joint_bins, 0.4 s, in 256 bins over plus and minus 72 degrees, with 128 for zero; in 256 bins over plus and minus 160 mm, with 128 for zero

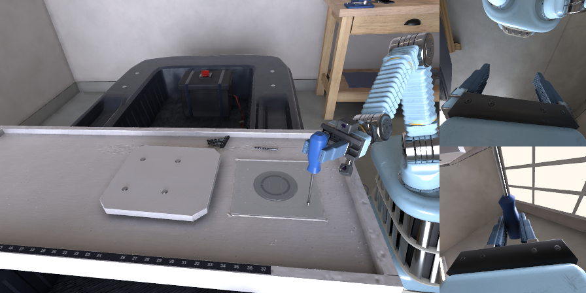R joints 15 -9 -21 111 6 -38 -25, 451 -644 944, 69 -70 18, 71 70 -1, 29. L joints -69 22 -18 59 -6 115 49, 311 -31 961, 0 0 -100, 0 100 0, 94. Torso joints 240. Camera 925 -758 1298, -80 -14 -59, -13 99 -7

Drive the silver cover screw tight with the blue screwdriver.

126 138 141 123 175 97 89 0 128 128 128 128 128 128 128 255 128
